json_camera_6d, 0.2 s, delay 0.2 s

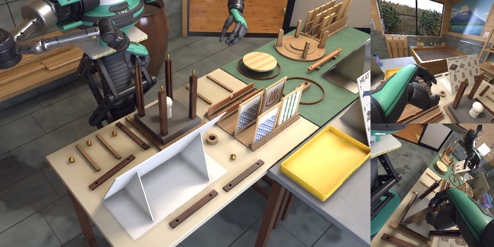R -184 -205 1274, -2 74 68, 75 -43 50, 17, tips 16 34 124, 22 67 124, 3 66 123, -10 40 66, -21 39 59. L 159 -329 1342, -51 86 8, -53 -39 75, 28, tips 15 -26 124, 24 -68 125, 6 -68 126, -10 -40 66, -22 -39 59. Base. Camera 980, 1 -74 -67
{"right": {"position": [-0.184, -0.205, 1.274], "rotation": [-0.658, -0.521, 0.544, 0.753, -0.433, 0.496], "gripper": 0.017, "thumb": [0.016, 0.034, 0.124], "index": [0.022, 0.067, 0.124], "middle": [0.003, 0.066, 0.123], "ring": [-0.010, 0.040, 0.066], "little": [-0.021, 0.039, 0.059]}, "left": {"position": [0.159, -0.329, 1.342], "rotation": [-0.673, -0.343, -0.656, -0.535, -0.387, 0.751], "gripper": 0.028, "thumb": [0.015, -0.026, 0.124], "index": [0.024, -0.068, 0.125], "middle": [0.006, -0.068, 0.126], "ring": [-0.010, -0.040, 0.066], "little": [-0.022, -0.039, 0.059]}, "base": [0.000, 0.000, 0.000]}

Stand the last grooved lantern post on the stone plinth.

{"right": {"position": [-0.183, -0.199, 1.281], "rotation": [-0.674, -0.511, 0.533, 0.738, -0.444, 0.508], "gripper": 0.002, "thumb": [0.016, 0.049, 0.119], "index": [0.022, 0.060, 0.123], "middle": [0.004, 0.060, 0.121], "ring": [-0.010, 0.040, 0.066], "little": [-0.021, 0.039, 0.059]}, "left": {"position": [0.159, -0.329, 1.342], "rotation": [-0.673, -0.343, -0.656, -0.535, -0.387, 0.751], "gripper": 0.027, "thumb": [0.015, -0.025, 0.124], "index": [0.024, -0.068, 0.125], "middle": [0.006, -0.068, 0.126], "ring": [-0.010, -0.040, 0.067], "little": [-0.021, -0.039, 0.059]}, "base": [0.000, 0.000, 0.000]}
